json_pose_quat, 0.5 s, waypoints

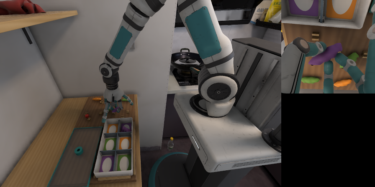R 463 -192 102, 2 -1 -100, 62 -79 2, 25, tips 0 -19 146, 100 -33 140, 12 17 146, -12 19 146, -92 -30 144. Base. Camera 366 363 598, -7 -81 -59, -99 11 -3
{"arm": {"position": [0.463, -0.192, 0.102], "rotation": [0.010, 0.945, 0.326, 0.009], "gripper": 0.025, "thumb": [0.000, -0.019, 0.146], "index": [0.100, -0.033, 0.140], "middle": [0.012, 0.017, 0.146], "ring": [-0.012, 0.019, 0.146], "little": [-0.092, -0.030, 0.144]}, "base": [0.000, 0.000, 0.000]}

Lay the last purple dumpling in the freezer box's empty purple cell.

{"arm": {"position": [0.480, -0.072, 0.103], "rotation": [0.016, 0.867, 0.498, 0.020], "gripper": 0.010, "thumb": [0.000, -0.013, 0.144], "index": [0.101, -0.033, 0.140], "middle": [0.011, 0.012, 0.144], "ring": [-0.011, 0.015, 0.145], "little": [-0.089, -0.029, 0.145]}}
